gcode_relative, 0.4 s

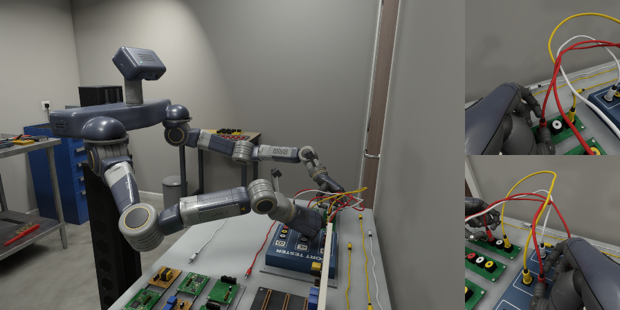R 671 -81 61, -5 60 -80, 99 14 4, 8, tips 19 31 106, 18 63 108, 7 44 68, -10 40 61, -21 38 55. L 732 98 49, -6 -61 -79, -99 14 -4, 8, tips 18 -31 106, 18 -64 108, 7 -44 66, -10 -42 59, -21 -38 55. Base. Camera 742 -922 508, -33 91 -26, 94 34 0

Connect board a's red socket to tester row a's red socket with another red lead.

T1 G91 G1 X0.5 Y-2.5 Z10.7 A-23.4 B-3.2 C13.5 S8.4
T1 M100 (middle) -1.0 0.6 2.3
T1 M100 (ring) 0.1 -0.1 2.5
T1 M100 (little) 0.5 -0.1 1.3
T2 G91 G1 X1.4 Y2.1 Z11.3 A24.5 B-3.5 C-14.1 S8.5
T2 M100 (thumb) -1.1 -0.1 -0.1
T2 M100 (middle) 0.0 1.0 4.3
T2 M100 (ring) 0.1 1.7 2.5
T2 M100 (little) -0.5 -1.1 3.3
